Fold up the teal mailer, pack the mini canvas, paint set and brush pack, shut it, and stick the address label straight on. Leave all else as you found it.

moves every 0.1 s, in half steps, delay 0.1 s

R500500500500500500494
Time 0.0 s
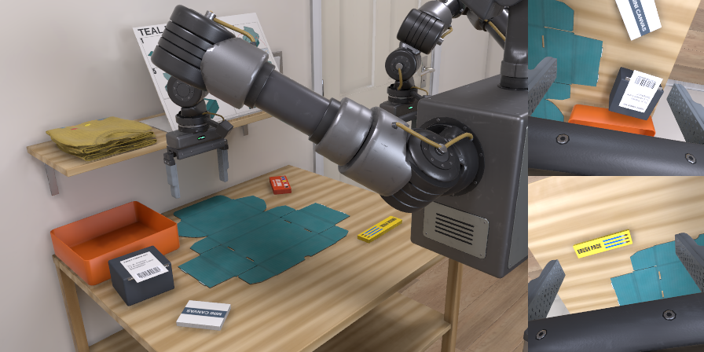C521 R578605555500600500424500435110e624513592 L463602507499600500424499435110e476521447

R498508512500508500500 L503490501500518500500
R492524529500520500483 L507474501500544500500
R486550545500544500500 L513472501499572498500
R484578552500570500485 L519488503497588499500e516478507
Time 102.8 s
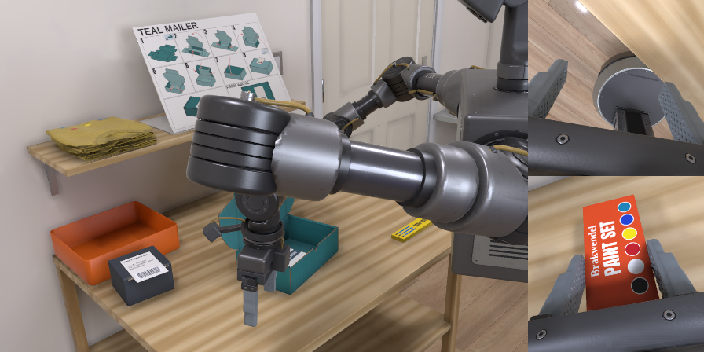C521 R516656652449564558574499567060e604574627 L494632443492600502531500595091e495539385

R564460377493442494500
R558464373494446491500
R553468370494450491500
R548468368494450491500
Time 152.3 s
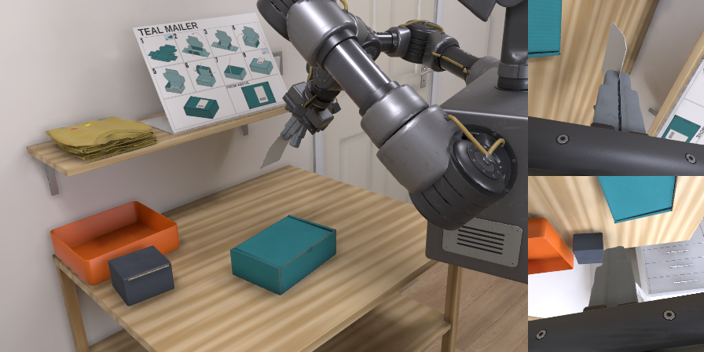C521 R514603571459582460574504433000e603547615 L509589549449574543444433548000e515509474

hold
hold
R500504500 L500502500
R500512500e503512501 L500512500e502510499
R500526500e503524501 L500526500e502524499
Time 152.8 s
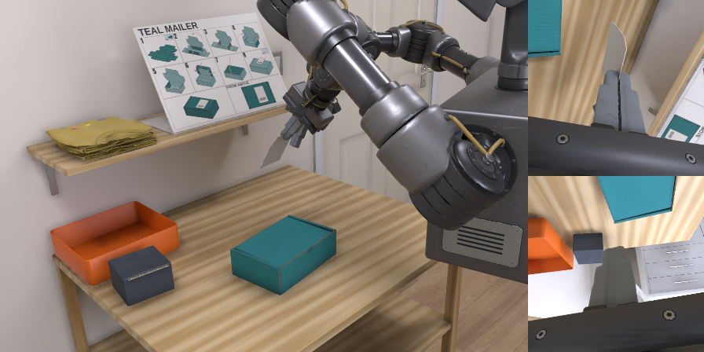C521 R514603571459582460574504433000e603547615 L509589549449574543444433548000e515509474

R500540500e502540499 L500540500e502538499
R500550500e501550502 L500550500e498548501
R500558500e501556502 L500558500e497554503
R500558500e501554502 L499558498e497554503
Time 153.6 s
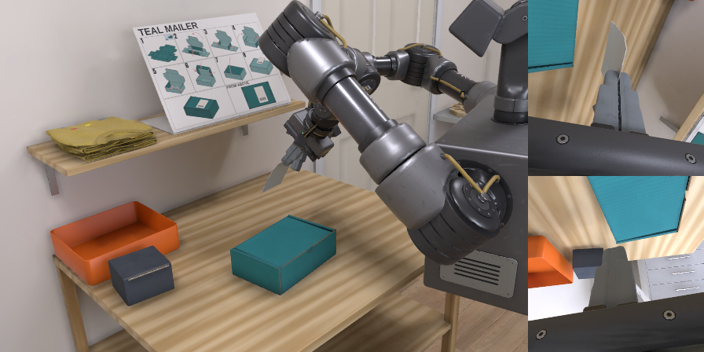C521 R514620571459582460574504433000e603564616 L509606549449574543444433548000e515525475

R500548500e502548499 L500548500e500548500
R500548500e503548501 L500546500e499548498
R500548500e503548501 L500548500e499548498
R502548499e500550500 L499548498e499548498
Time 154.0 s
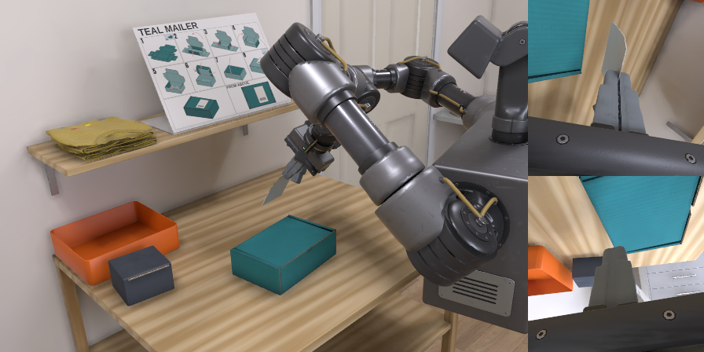C521 R514629571459582460574504433000e603573616 L509615549449574543444433548000e515534475

R502548499e500548500 L499548498e500548500
R500548500e500548500 L500546500e500548500
R500544500e500546500 L502544499e501546497
R500534500e501540497 L502536499e502542495
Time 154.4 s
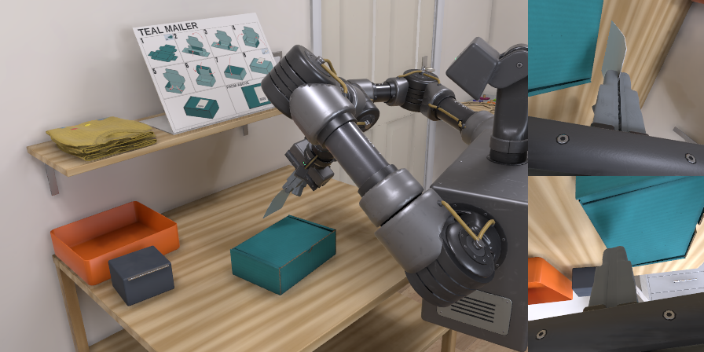C521 R514639571459582460574504433000e603584616 L509625549449574543444433548000e515545475

R500520500 L500522500e502526495
R499508498 L500508500
hold
hold
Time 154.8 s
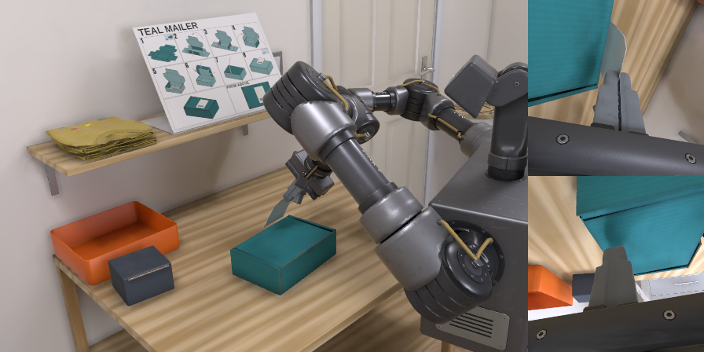C521 R514642571459582460574504433000e603587615 L509628549449574543444433548000e515548474

hold
R497506497 L499518498
R493510492 L498534496502498499500
R489512489 L498540494
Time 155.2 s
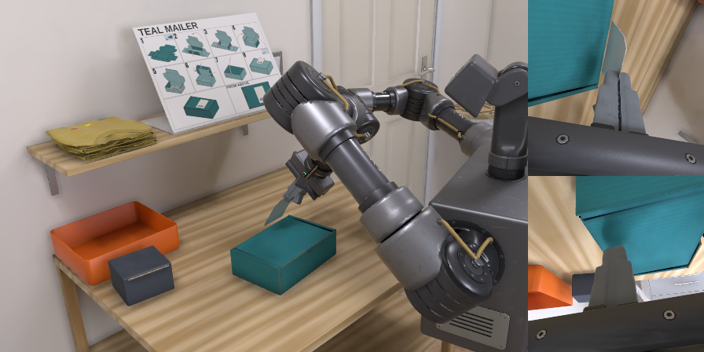C521 R514643570459582460574504433000e602588615 L509630549449574543444433548000e515550475

R488512487 L498532496
R487510484 L504524494
R485508480 L513522490
R477510470 L517526484
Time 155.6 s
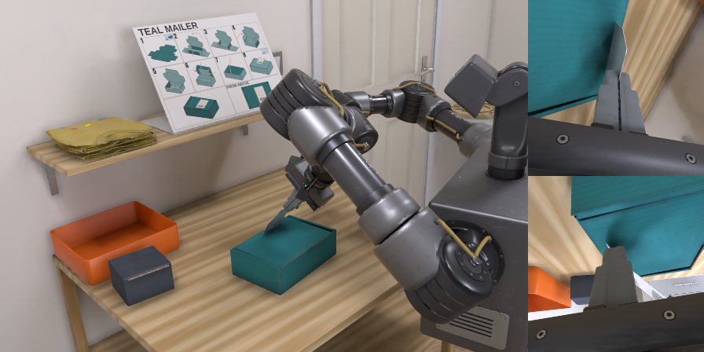C521 R512645568459582460574504433000e599589614 L509636548449574543443433547000e514552477

R469514461 L521532483
R461518453 L521538483
R459522452 L519540484
R466524460 L514540486
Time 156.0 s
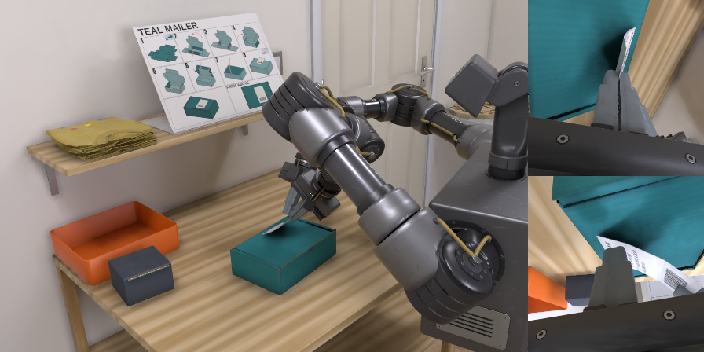C521 R507648562459582460574504433000e594590611 L512641545449574544443433547000e514554480

R475526469 L511538489
R484522481 L509534494
R491516489 L507528497
R496512495 L504516498
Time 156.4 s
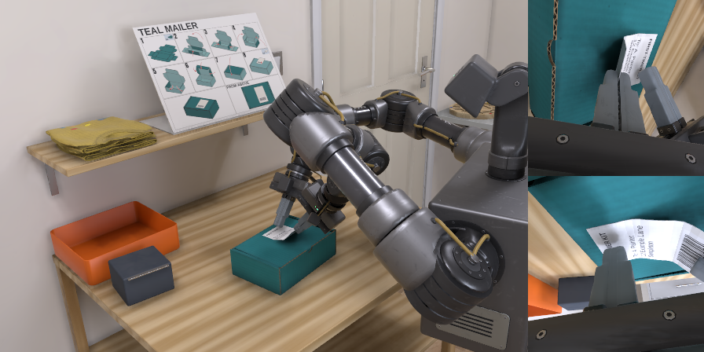C521 R501652555459582460574504433000e587593608 L515649543449574544443433547000e515558483

R499512498
R500510500
R500514500
R500516500500500500500
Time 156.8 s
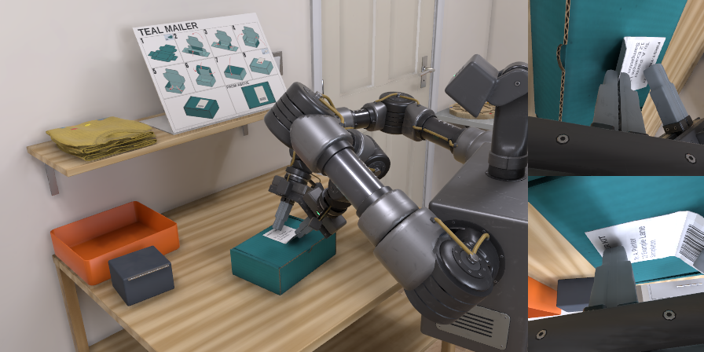C521 R501653555459582459574504433000e586594608 L515651543449574543443433548000e515560485

R500518500 L500498500499500498513
Le505492496
R500520500
hold
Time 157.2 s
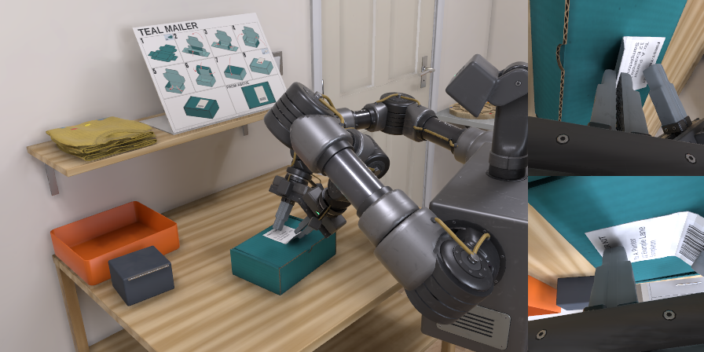C521 R501653555458581459574505433000e587594608 L515651543449574543443433548011e515559484

L502498499500500500500
hold
hold
hold
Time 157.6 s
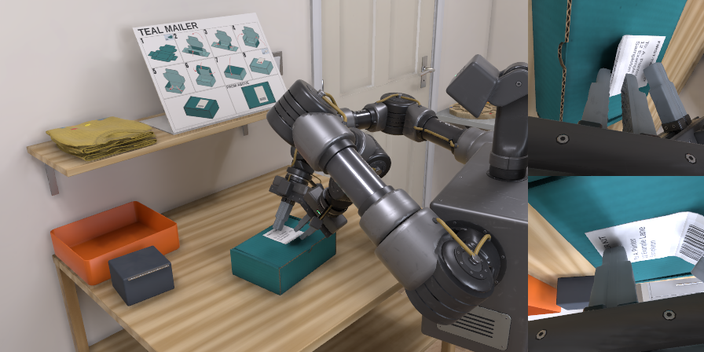C521 R501653555458581459574505433000e587595608 L516650543449574543443433548013e516559485

hold
L496502500
L492502501
hold
hold
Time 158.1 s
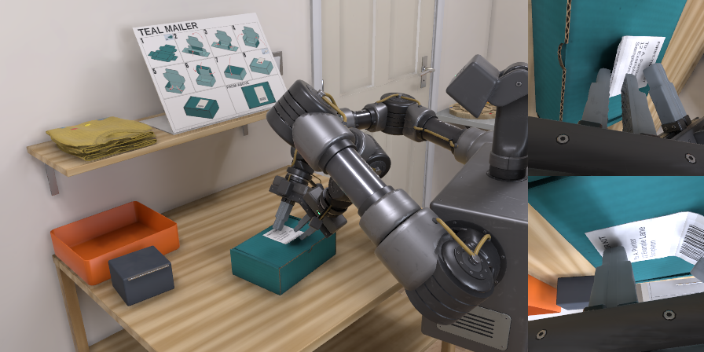C521 R501653555458581459574505433000e587595608 L515650543449574543443433548013e515559484

hold
L510502492
L522500480e530478505
L534492471e549460504
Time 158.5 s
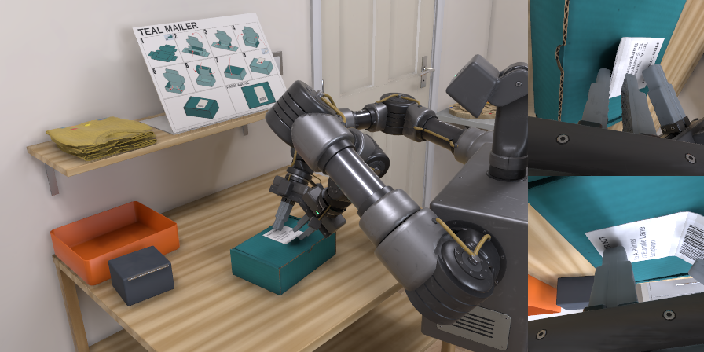C521 R501653555458581459574505433000e587595608 L516651542449574543443433548013e517558485

L533480465500500500507e550452495
L521450446e527438461
R500518500 L498418427500500500522e503424417
R500510500e498492496 L472398416e478418377
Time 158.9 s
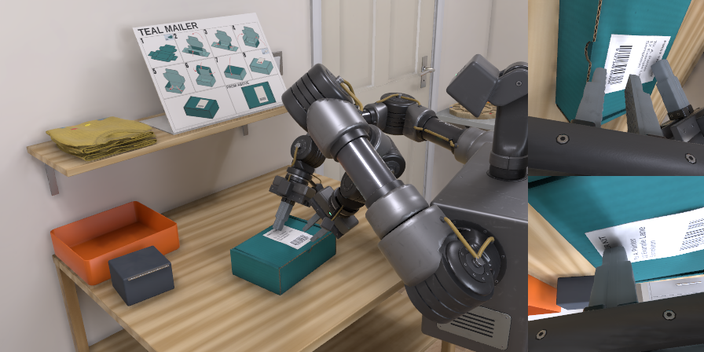C521 R501653555458581459574505433000e587595608 L521644534449574543443433548027e523546478

R502500499 L450396419497500497524e458432355
R513494490 L423402432483500494500e437456344
R526490479 L402410445466502490524e434480359
R530498477 L387416455452504487500e452496394
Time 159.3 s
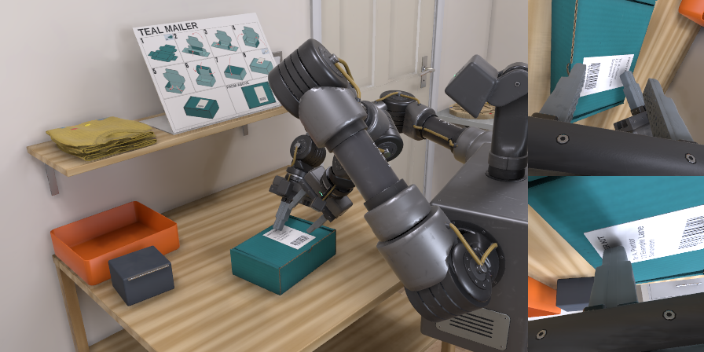C521 R502653554459582459574504433000e588592608 L511625519450577539442437552064e513537451

R525508481 L378418461446504485508e488488440
R515514489 L377422464443504487500e527478491
R505514496 L379424469440506490500e562470546
R502514499 L391434471432506493500e583484609
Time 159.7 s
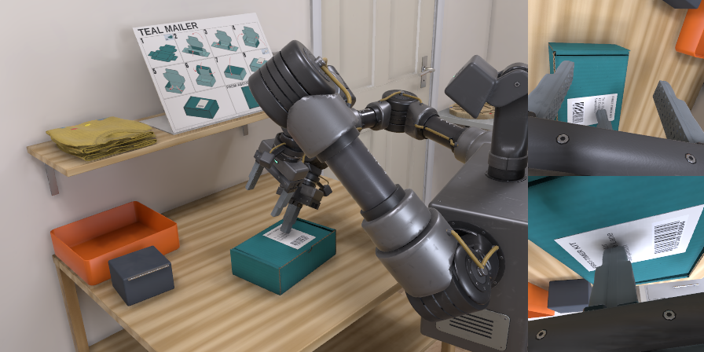C521 R506654550459582460574505433000e589593609 L489611512459590510439464571080e515533446

R502518499 L405442474426506493500e598514665
L436458485440504496500
L467476498467504498500
R502512499
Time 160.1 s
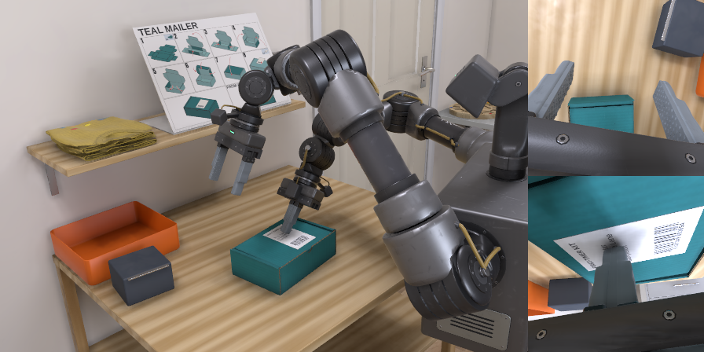C521 R506654551458581459574505433000e589594609 L474601508463590477441496581080e528535467

R502502499 L496500495497500503500
R510496492 L497502499
R523490482
R530492477
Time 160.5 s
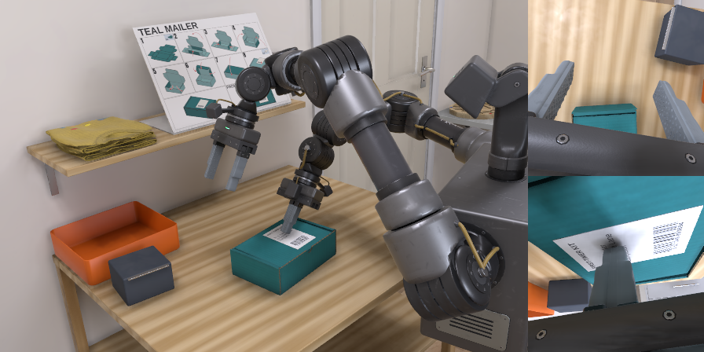C521 R506654550459582460574505433000e589593609 L472600507462588473441500581080e530537471

R528504478
R519512484
R510516492
R502514499
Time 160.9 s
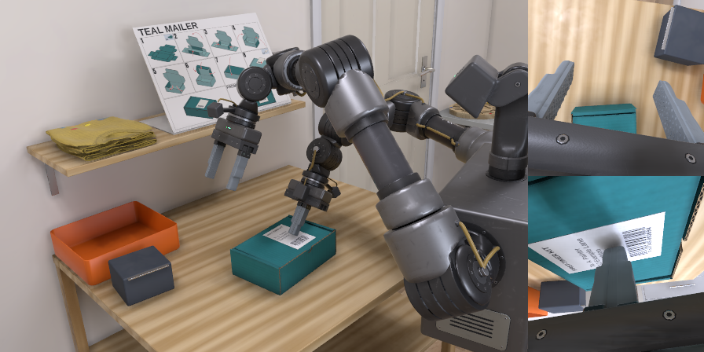C521 R511654546459582460574504433000e590594610 L473600508462588473441500581080e530537471

R500516500 L500500500
R500518500
hold
R500512500
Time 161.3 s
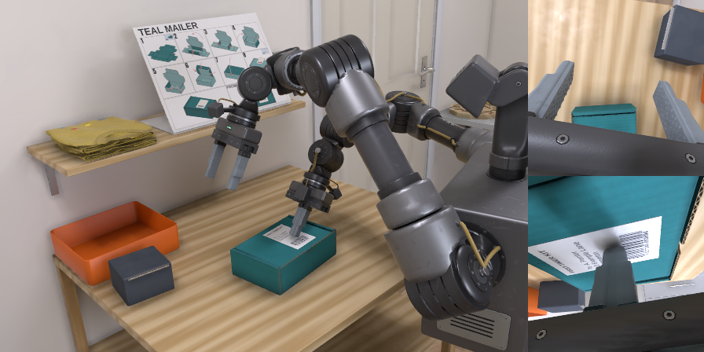C521 R511654546458581459574505433000e591594610 L473600507462588473441500581080e530537471

R500502500
R508494493
R521490483
R529492475
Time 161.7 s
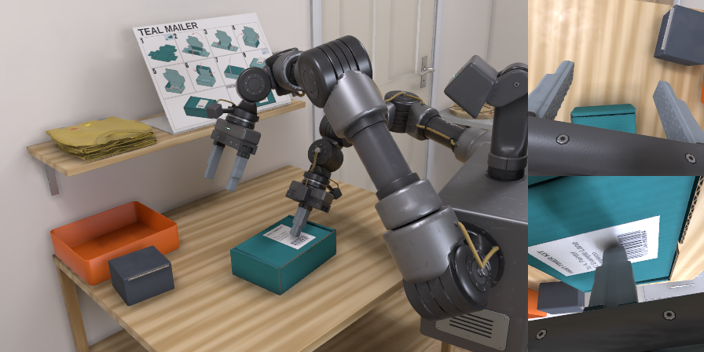C521 R512654545459582459574504433000e591594610 L472600508462588472441500581080e530537471

R529502475
R519512484
R508516493
R502514499
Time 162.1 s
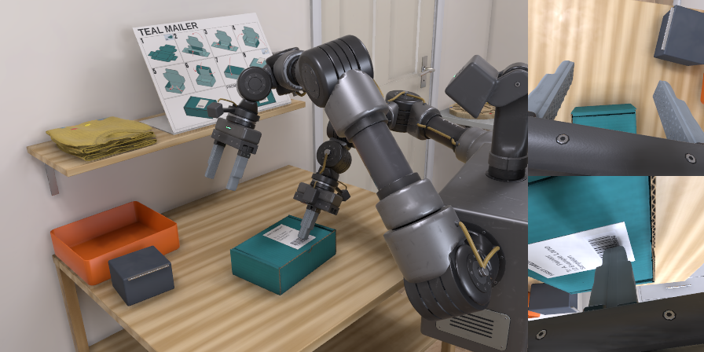C521 R517654541459582460574504433000e591594611 L473600508462588473441500581080e530537471

R500514500
R500516500
hold
R500510500
R500498500
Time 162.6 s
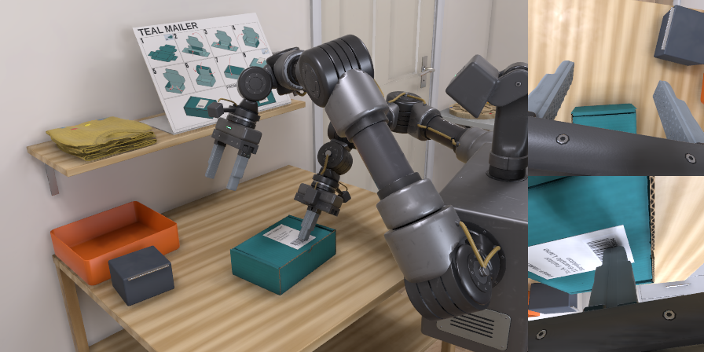C521 R517654541458581459574505433000e592595611 L473600508462588473441500581080e530537471

R500494500
hold
hold
hold
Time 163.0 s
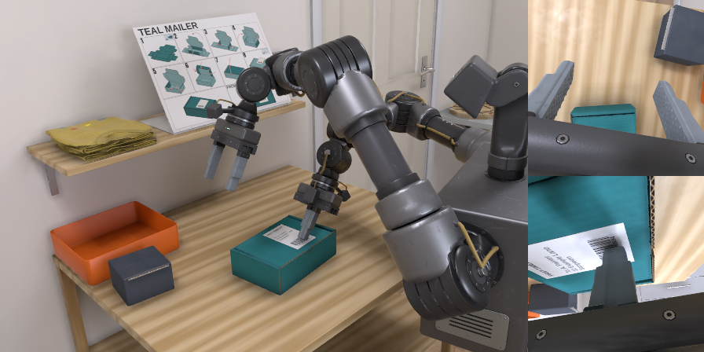C521 R517654541459582459574504433000e591594611 L472600508462588472441500581080e530537471

R500498500
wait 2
L502500499
R500498500 L504498498
hold
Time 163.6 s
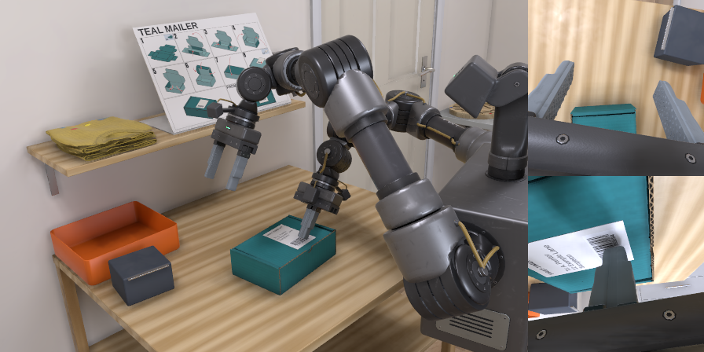C521 R517653541459582459574504433000e591594611 L473600508462588473441500581080e530537471

hold
hold
R500494500500500500510
R502456504500500500507e507468497
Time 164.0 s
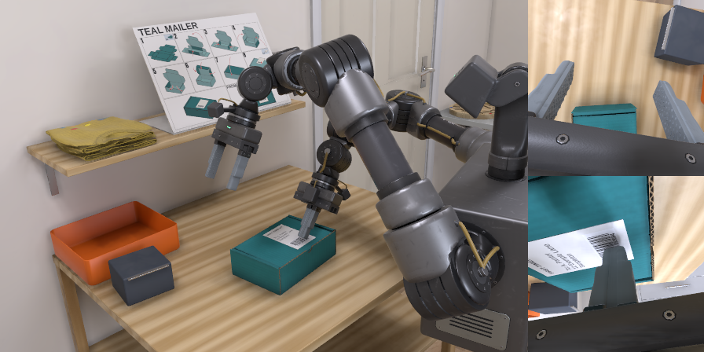C521 R517653541459582459574504433000e591593611 L473600507462588473441500581080e530537471

R505418513500500500520e520440496
R518404544502498499500
R534424577507496495527
R546456609519490484500
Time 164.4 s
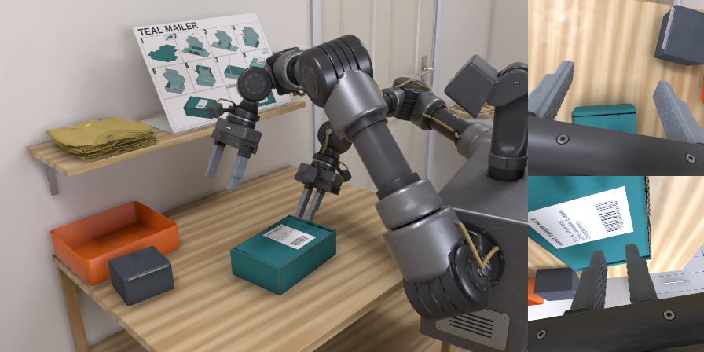C521 R519640546459582460575504434027e595585611 L473600507462588473441500581080e530536471

R552480621534482471520
R553494625540478466500e508414467
R552498623540478466520e506404457
R553502625540480471500e506406452
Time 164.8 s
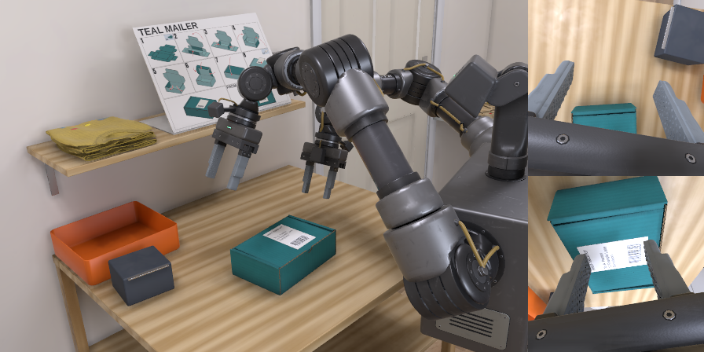C521 R529635571480595476583503445068e603569608 L473600507462588473441500581080e530537471

R553504625539482473513e500420452
R553506625542482476500e495432450
R552506628544480476500e490440450
R552506628550478475500e484454455
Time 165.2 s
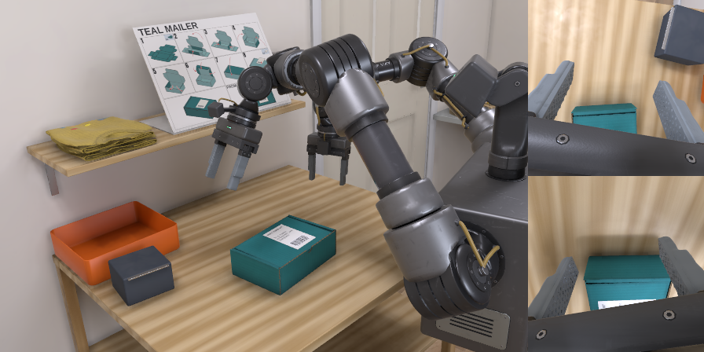C521 R539636595497600500590502456081e603556600 L473600508462588472441500581080e530537471

R553504630555476475500e478468462
R550506622561474475500
R543504610562474477500
R527502571545480484500
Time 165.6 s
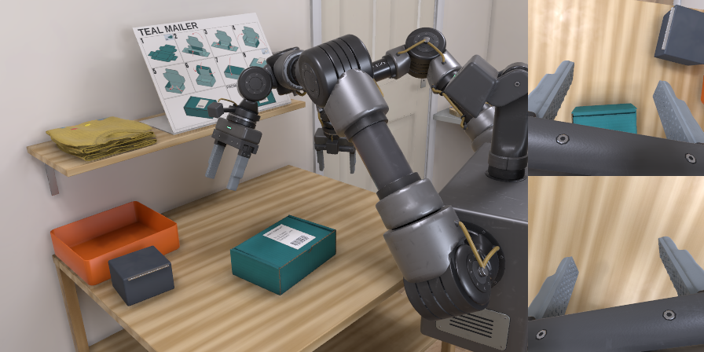C521 R548637615509595531595501469081e600552595 L473600508462588473441500581080e530536471

R511500532525490492500
hold
hold
hold
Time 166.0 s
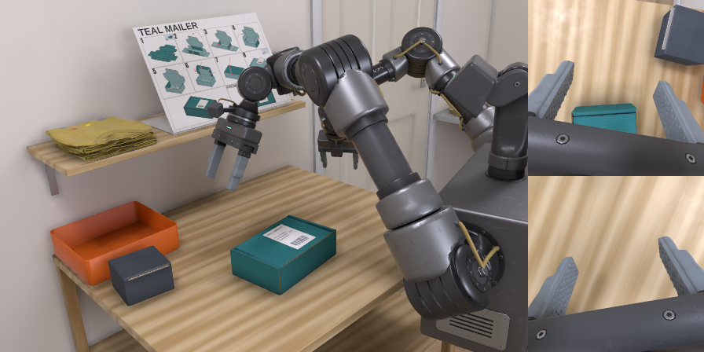C521 R550637621511588545597500475081e598551592 L473600507462588473441500581080e530536471

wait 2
R500502500
hold
R500502500
hold
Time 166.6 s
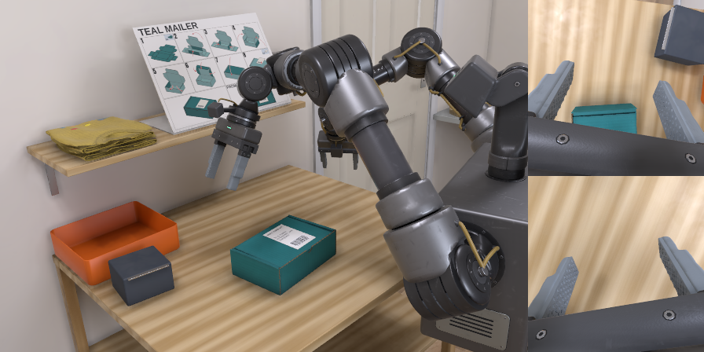C521 R550637621511588546597500476081e598551592 L473600508462588473441500581080e530536471

hold
hold
hold
hold
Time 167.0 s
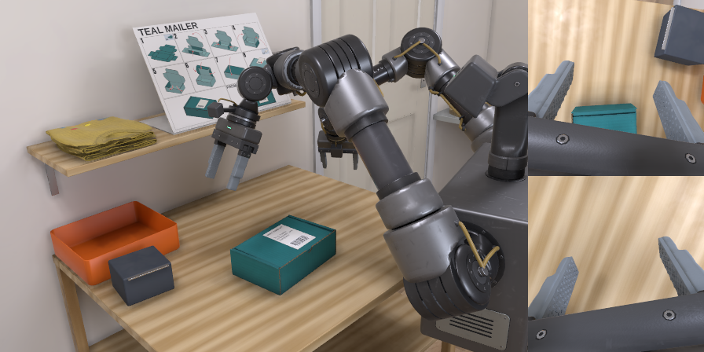C521 R550638621511588546597500476081e598551592 L473600507462588473441500581080e530536471

hold
hold
hold
hold
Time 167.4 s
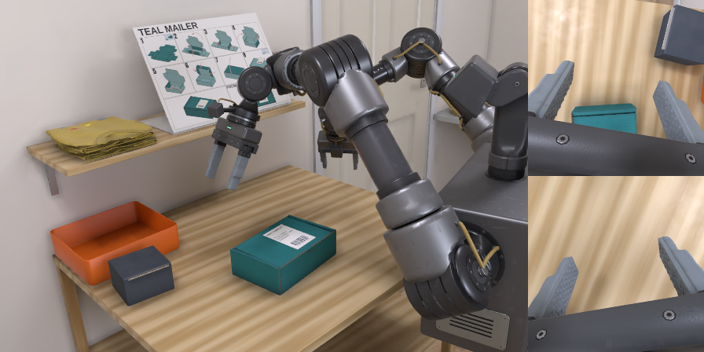C521 R550638621511588546597500476081e598551592 L473600508462588473441500581080e530536471

done
